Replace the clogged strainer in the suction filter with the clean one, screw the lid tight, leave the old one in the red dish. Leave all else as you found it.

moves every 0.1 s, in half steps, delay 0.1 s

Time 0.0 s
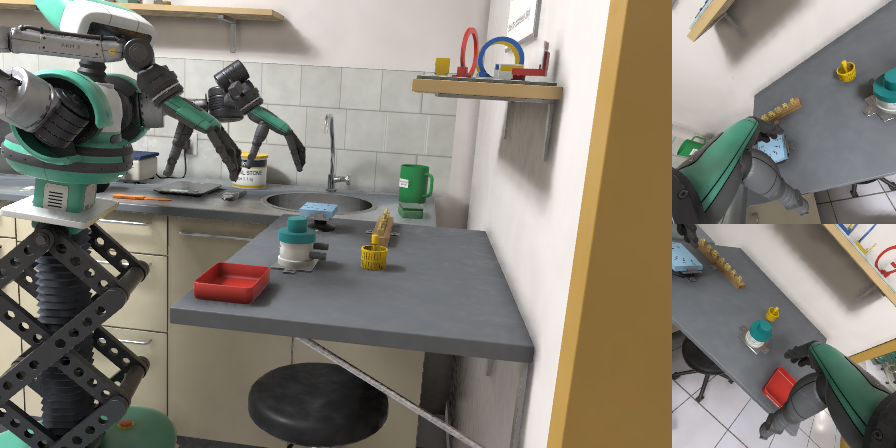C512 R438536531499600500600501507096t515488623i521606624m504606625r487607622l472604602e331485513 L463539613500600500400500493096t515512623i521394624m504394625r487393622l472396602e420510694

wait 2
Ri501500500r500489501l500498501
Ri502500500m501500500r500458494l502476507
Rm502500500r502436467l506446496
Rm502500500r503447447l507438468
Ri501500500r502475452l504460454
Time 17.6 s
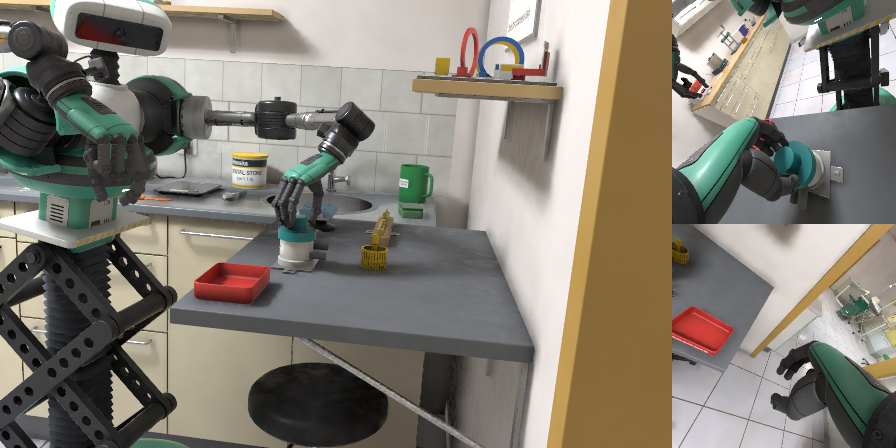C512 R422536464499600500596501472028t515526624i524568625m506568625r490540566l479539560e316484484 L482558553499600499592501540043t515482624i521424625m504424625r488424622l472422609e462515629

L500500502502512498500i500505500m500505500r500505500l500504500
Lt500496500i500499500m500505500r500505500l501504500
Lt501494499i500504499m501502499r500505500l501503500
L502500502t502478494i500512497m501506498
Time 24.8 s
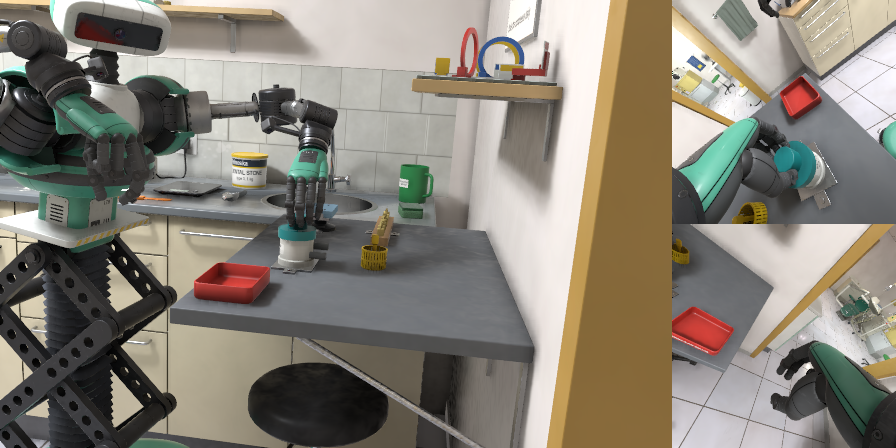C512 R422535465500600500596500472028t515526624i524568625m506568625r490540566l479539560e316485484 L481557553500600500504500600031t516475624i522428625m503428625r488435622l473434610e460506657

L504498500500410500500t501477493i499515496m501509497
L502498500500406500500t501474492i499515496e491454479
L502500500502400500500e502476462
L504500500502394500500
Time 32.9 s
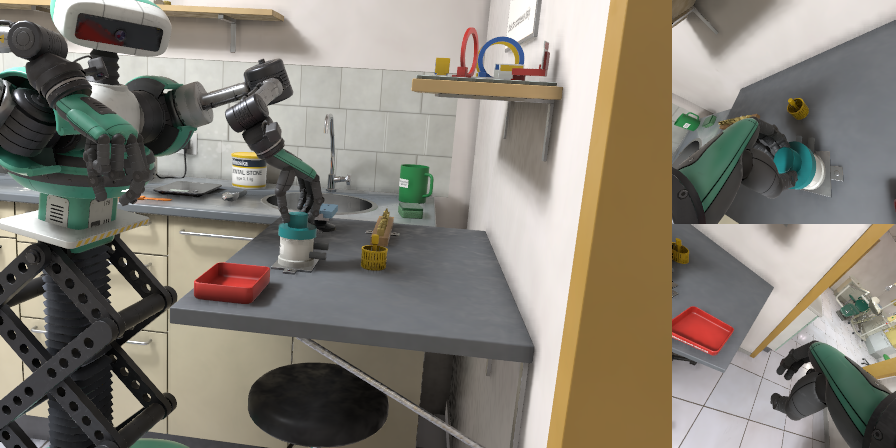C512 R422536465499600500596501472028t515526624i524568625m506568625r490540566l479539560e316485484 L481556552500600499413500450032t515476624i522429625m504429625r488435622l472433609e457493624

L500496500500390502500
L500494500500398502500e476514430
L498496500502412502500e473504439
Re500496500 L498494500500434500500t503472491i498517496m500510497e472490453
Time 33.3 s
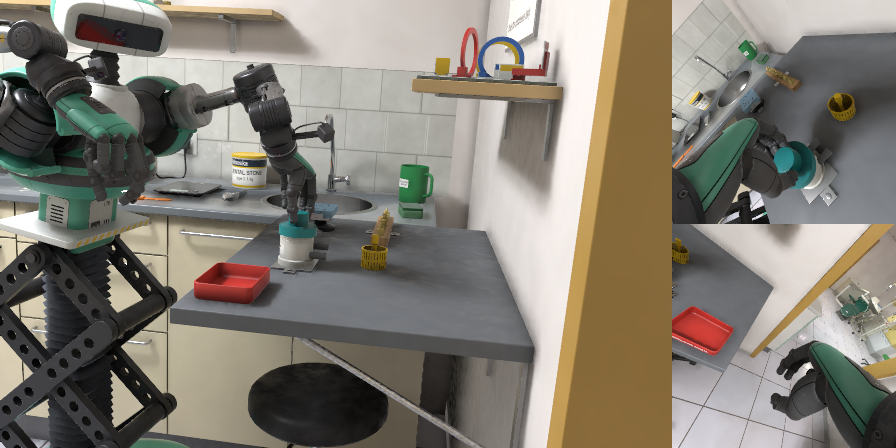C512 R422536464499600500596501472028t515526624i524568625m506568625r490540566l479539560e316485484 L482556552500600499470500405032t515476624i522428625m504429625r488435622l472433609e453497608

L498494500500458500500e480492468
hold
L500498500500494502500
Lt502474492
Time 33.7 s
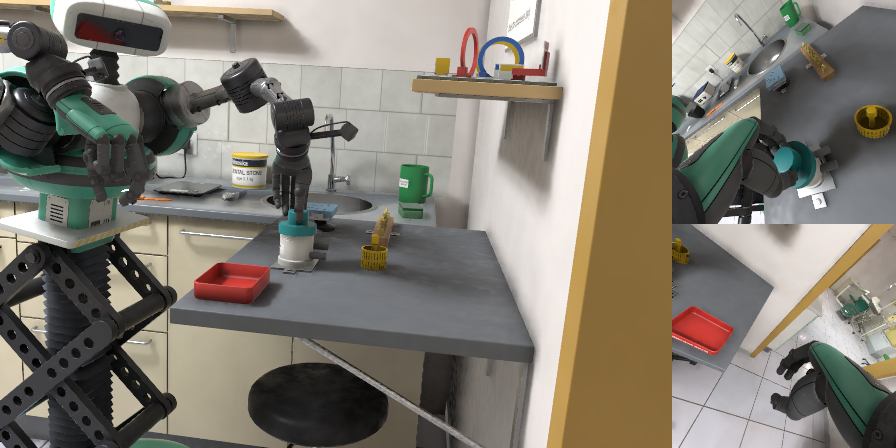C512 R422536464499600500596501472028t515526624i524568625m506568625r490540566l479539560e316485484 L482555552500600500503500400032t516475624i520428626m503429626r488435622l472433609e449496602

hold
hold
hold
L498478502e492480499
L500454502t501475492i500517495m501509497e482464498
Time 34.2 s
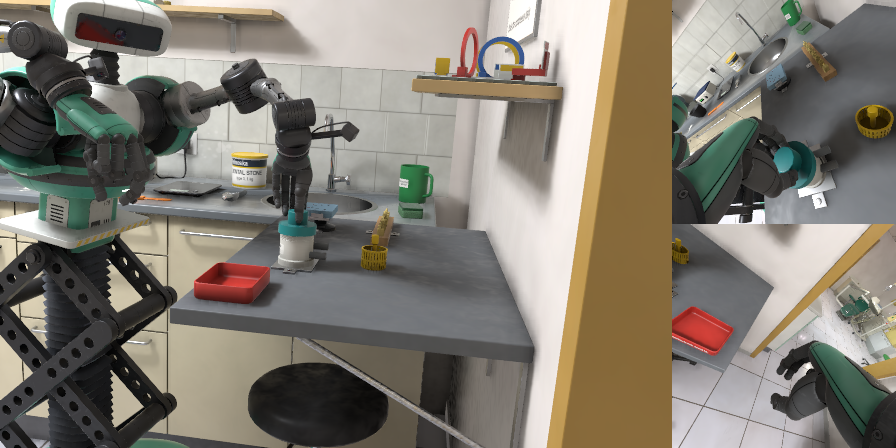C512 R422536464499600500596501472028t515526624i524568625m506568625r490540566l479539560e316485484 L482555552500600500503500400032t516475624i520428626m503429626r488435622l472433609e449496602

L501438508500502498500e478448499
R500500504 L502442518500504500500e486454516
R510500519500498500500 L506458550500510500500e511456557
R525504539500494500500 L510478583500516502500t502473492m501510497e532466599
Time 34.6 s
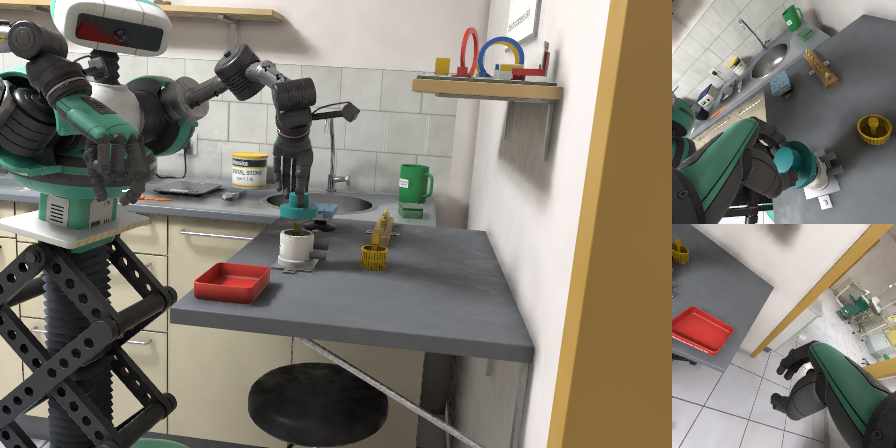C512 R422536465499600500596501472028t515526624i524568625m506568625r490540566l479539560e316484484 L482545553500600500502500400032t515476624i521428625m504429626r488435622l472433609e445488602

R544506563500490500500 L515490609500520500500e532462619
R556508580500488500500 L516494617500522500500e518462621
R561510589500486500500 L514496617500522500500e506464616
R563512591500486500500 L512498615502522502500e489460608
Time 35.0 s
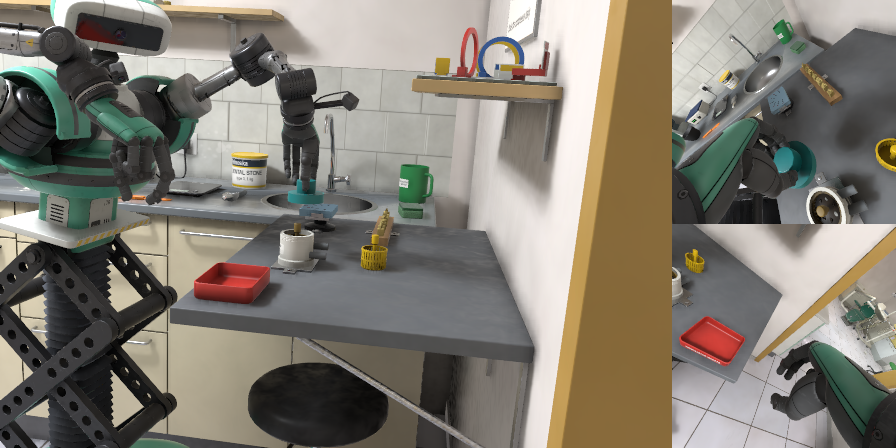C512 R428537473499600500597501477028t515526624i524568625m506568625r490540566l479539560e322484480 L484542569500600500491500400032t515476624i521428625m504429626r488435622l472433609e451480624

R563510593500486498500 L512496615502522502500e480464605
R563510593502486498500 L514496615502522502500e478476607
R563512593502486498500 L513498613500520500500e479492609
R566510595502486498500 L513498607500520500500t502474492i499516496m501509497e480508607
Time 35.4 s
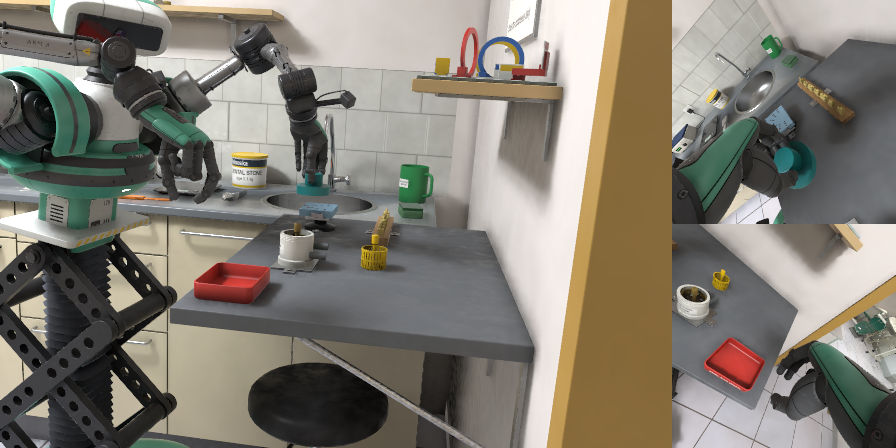C512 R443539493499600499599501488028t515526624i524568625m506568625r490540566l479539560e338484471 L487542595500600500474500404032t515476624i521428625m504429626r488435622l472433609e448474646

R566510597500484500500 L510498587500516500500
R566510597502484500500 L507498564502512500500
R566512595502484498500 L504500534502506500500
R565512593502486498500e603474534
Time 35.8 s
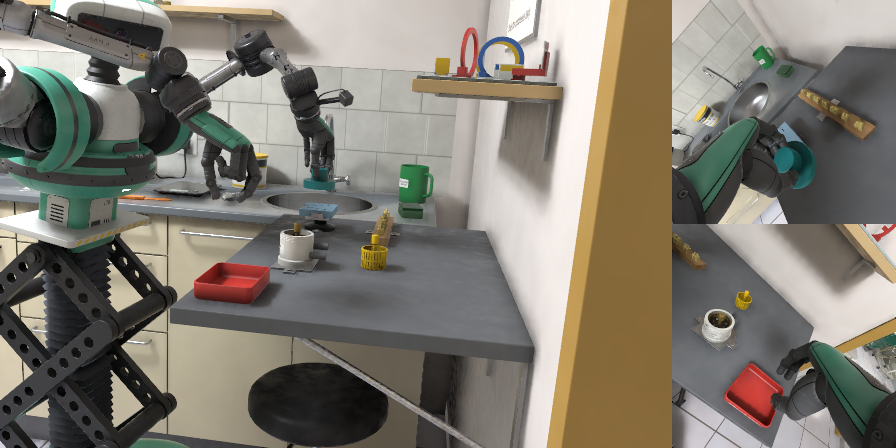C512 R456541512499600499600501498028t515526624i524568625m506568625r490540566l479539560e358472476 L490541613500600499463500407032t515476624i521428625m504429626r488435622l472433609e444475664

R565510593502486498500e605502520 L500498498
R565510593502486498500e606524514
R565510593502484498500e603530516
R561512591502486498500e599538521
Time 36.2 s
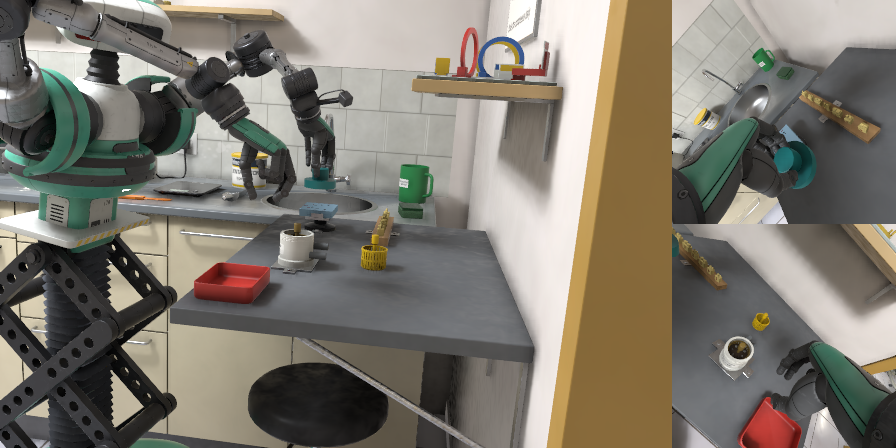C512 R470543530499600500600501507028t515526624i524568625m506568625r490540566l479539560e379470481 L490541615500600500462500408032t515476624i521428625m504429626r488435622l472433609e444475666

R550514583502490498500e587540520
R534522568500494498500e571540518
R518524554500496498500e552532516
R509524541e541536507
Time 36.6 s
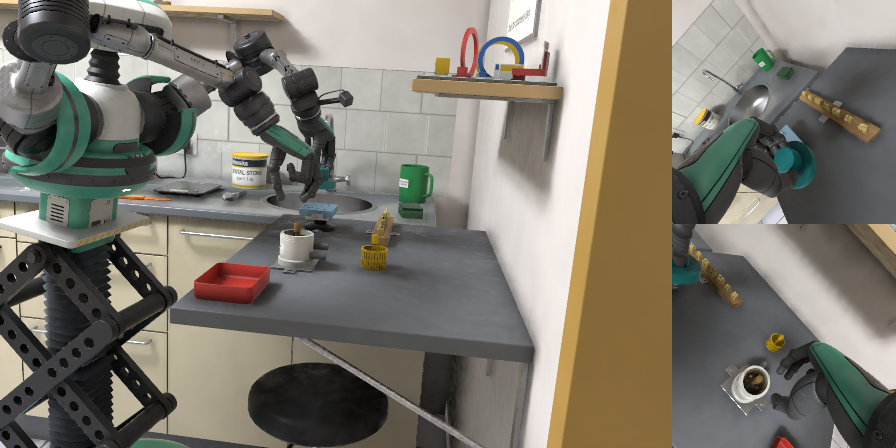C512 R480547547500600500599500515028t515526624i524568625m506568625r490540566l479539560e397478484 L490541615500600500462500408032t515476624i521428625m504429626r488435622l472433609e444475666

R505514524e524528499
R501506510e512518497
hold
hold
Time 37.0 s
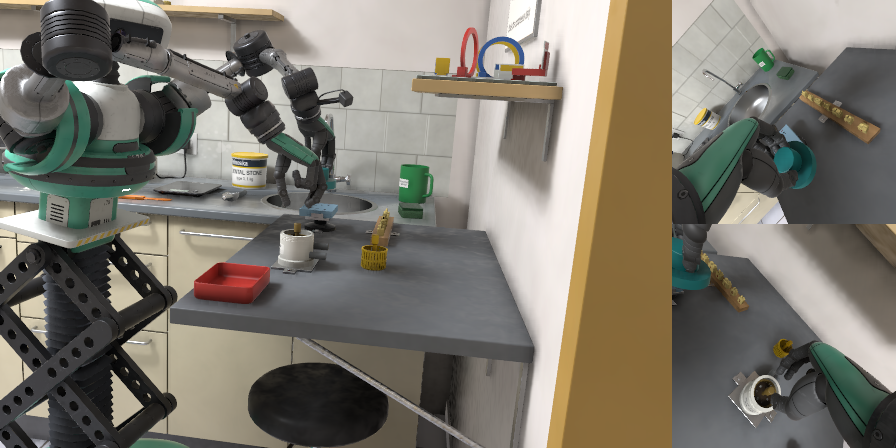C512 R482550553500600500599500516028t515526624i524568625m506568625r490540566l479539560e403483485 L490541615500600500462500408032t515476624i521428625m504429626r488435622l472433609e444475665

R500500500
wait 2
R501518494t500502500 Lt501475492
R503534490t501507499i500498500m500498500r500500499l500500499
R503546490t500502500m500499500r500501500l501500500
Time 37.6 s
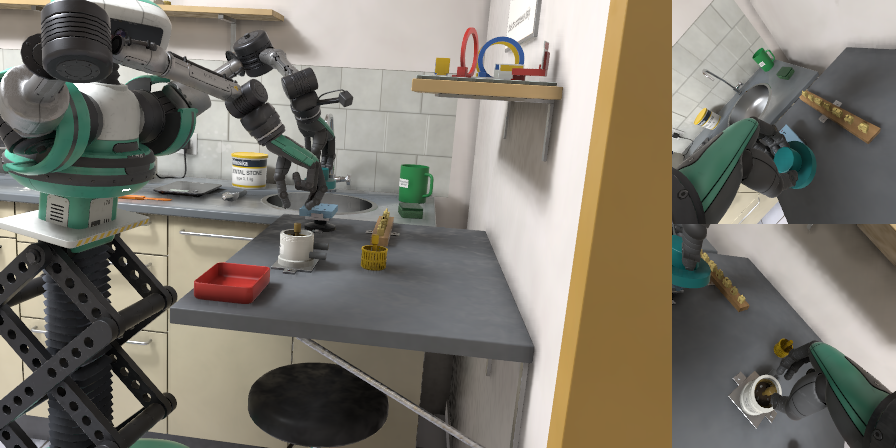C512 R482552552500600500599500516027t515526624i524568625m506568625r490540566l479539560e403484485 L490541615500600500462500408032t515476624i521428625m504429626r488435622l472433609e444475665

R503542494t500503499i500499500
R502542498t500506498i500497499m500497499r500500498l500500499
R500536500t500502500i500496500m500496500r500499500l500501500e510520497
R500522500l500500501e508518497
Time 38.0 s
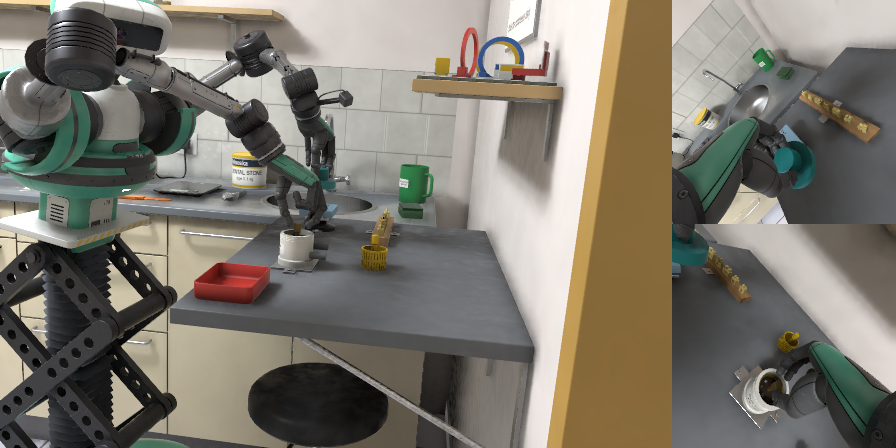C512 R482560551500600500599500516021t515531624i524566625m506567625r490541566l479539559e405487485 L490541615500600500462500408032t515476624i521428625m504429626r488435622l472433609e444475665

R500510498i500501500m500501500r500500501l500500501
Rt500499501i500499501m500499501
Rt500501500i500499500m500499500
Rt500506498i500496499m500496499r500501498l501500498
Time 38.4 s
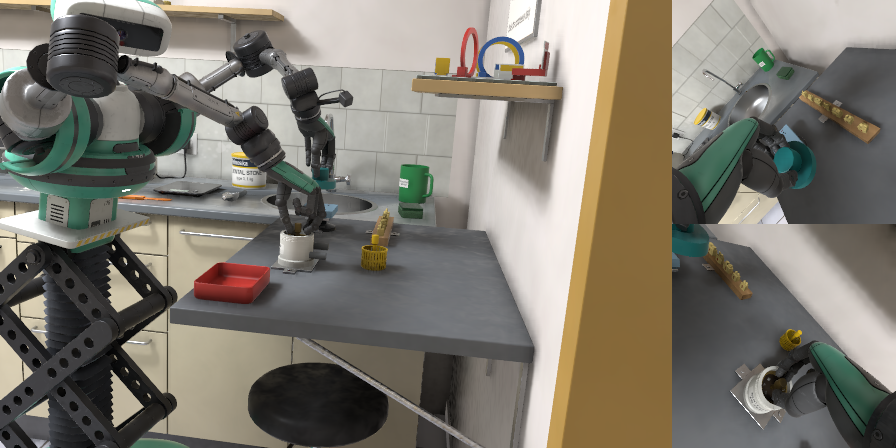C512 R482563551500600500599500516018t515531624i524564626m506564625r490540566l478539560e406489484 L490541615500600500462500408032t515476624i521428625m504429626r488435622l472433609e444476666

Rt500504500i500496500m500497500r500501500l501500500
Ri500496500m500496500
Rt500496501r500500501l500500501
Ri500495500m500496500
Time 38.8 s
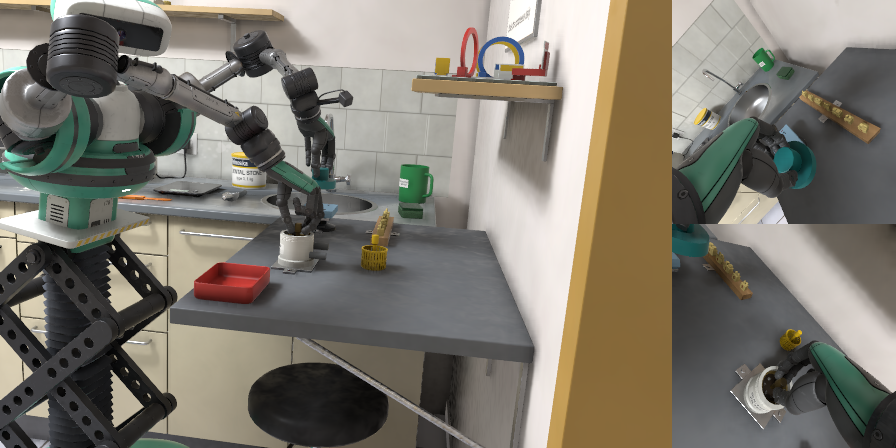C512 R482563551500600500599500516011t515534624i524560625m506560625r490541566l479539560e406489484 L490541615500600500462500408032t515476624i521428625m504429626r488435622l472433609e444476666

Ri500500501m500496500
Ri500501500m500496500
Rm500496500
Rm500496500
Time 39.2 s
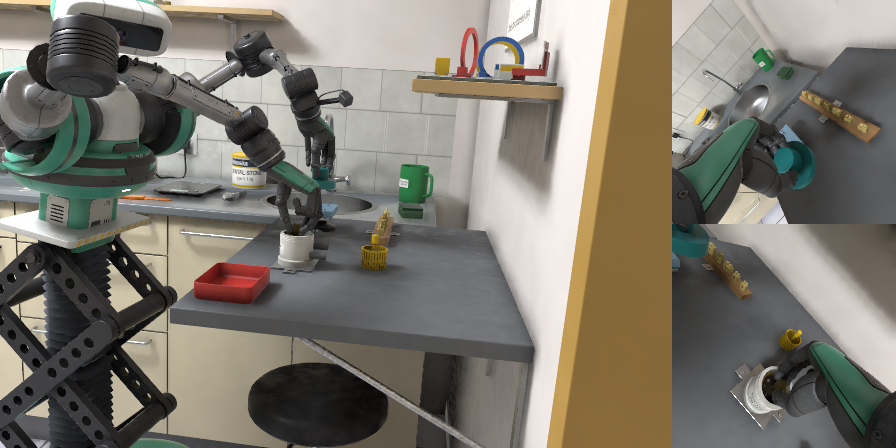C512 R482563551500600500599500516011t515531624i524558626m506556625r490541566l479539560e406489484 L490541615500600500462500408032t515476624i521428625m504429626r488435622l472433609e444476666

Rm500496500
Rt500504499i500498499m500500499
Rt501509498i499495499m500499499r500500498l500500498
Rt500506499i500497499m500500499r500500497
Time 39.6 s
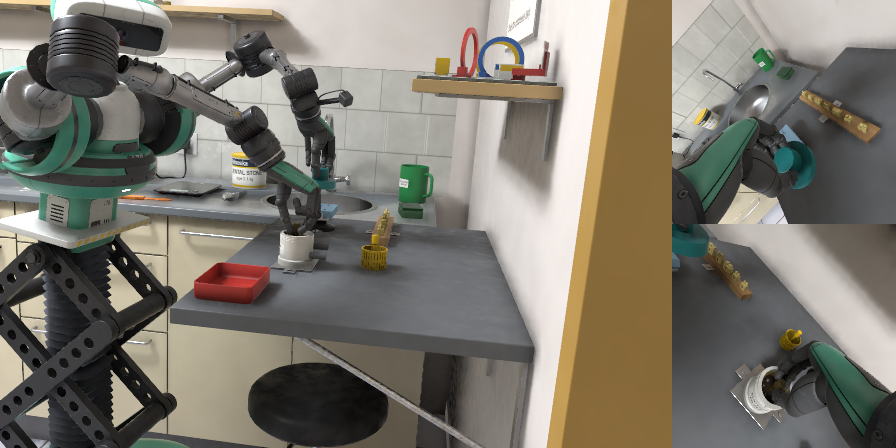C512 R482563551500600500599500516009t515532624i524558625m506553625r490541566l479539560e406489484 L490541615500600500462500408032t515476624i521428625m504429626r488435622l472433609e444476666

Rl501500497
Rt500504499i499497499m500499499r500500497
Rt501506498i499496499m500498499r500500497l501501497
hold
